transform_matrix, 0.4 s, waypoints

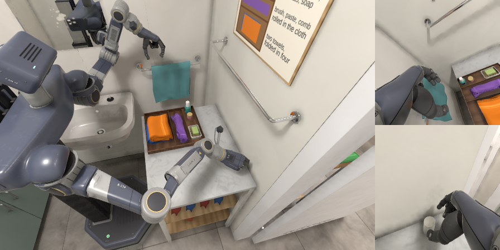R 753 -161 88, 49 24 -84, 69 -70 21, 36, tips 15 11 124, 15 82 125, 6 43 74, -10 40 66, -21 39 60. L 437 352 411, 2 -9 -100, -98 -18 0, 56, tips 15 -11 125, 24 -82 125, 7 -82 125, -10 -41 66, -21 -39 59. Base. Camera 404 -550 850, 15 66 -74, 97 -23 -1
right matrix: 0.533 0.687 0.494 0.753 0.678 -0.696 0.237 -0.161 0.506 0.209 -0.837 0.088; gripper: 0.036; thumb: 0.015 0.011 0.124; index: 0.015 0.082 0.125; middle: 0.006 0.043 0.074; ring: -0.010 0.040 0.066; little: -0.021 0.039 0.060
left matrix: 0.176 -0.984 0.015 0.437 -0.980 -0.177 -0.091 0.352 0.093 0.001 -0.996 0.411; gripper: 0.056; thumb: 0.015 -0.011 0.125; index: 0.024 -0.082 0.125; middle: 0.007 -0.082 0.125; ring: -0.010 -0.041 0.066; little: -0.021 -0.039 0.059
base: 0.000 0.000 0.000

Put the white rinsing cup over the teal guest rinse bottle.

right matrix: 0.533 0.687 0.494 0.765 0.679 -0.695 0.236 -0.161 0.506 0.209 -0.837 0.061; gripper: 0.037; index: 0.015 0.083 0.125; middle: 0.006 0.044 0.073
left matrix: 0.176 -0.984 0.015 0.437 -0.980 -0.177 -0.092 0.352 0.093 0.002 -0.996 0.411; index: 0.024 -0.083 0.125; middle: 0.006 -0.082 0.125
